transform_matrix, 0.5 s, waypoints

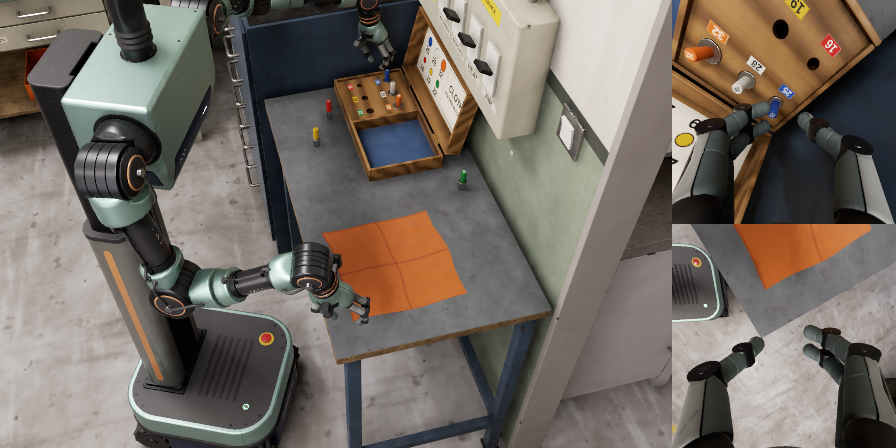R 478 -197 945, 23 21 -95, 97 0 24, 43, tips 0 -31 145, 12 29 146, -12 29 146. L 397 711 916, 13 9 -99, -89 46 -8, 30, tips 0 24 145, 12 -23 146, -12 -23 146. Base. Camera 667 -1050 2267, -15 63 -76, 98 20 -3
right matrix: -0.052 0.972 0.230 0.478 0.978 0.003 0.209 -0.197 0.202 0.236 -0.951 0.945; gripper: 0.043; thumb: 0.000 -0.031 0.145; index: 0.012 0.029 0.146; middle: -0.012 0.029 0.146
left matrix: -0.442 -0.887 0.134 0.397 -0.885 0.456 0.094 0.711 -0.145 -0.077 -0.986 0.916; gripper: 0.030; thumb: 0.000 0.024 0.145; index: 0.012 -0.023 0.146; middle: -0.012 -0.023 0.146
base: 0.000 0.000 0.000

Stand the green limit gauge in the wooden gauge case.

right matrix: -0.052 0.972 0.230 0.479 0.978 0.003 0.208 -0.197 0.202 0.236 -0.951 0.944; gripper: 0.044; index: 0.012 0.030 0.146; middle: -0.012 0.030 0.146
left matrix: -0.574 -0.799 0.177 0.430 -0.800 0.593 0.085 0.653 -0.173 -0.093 -0.980 0.947
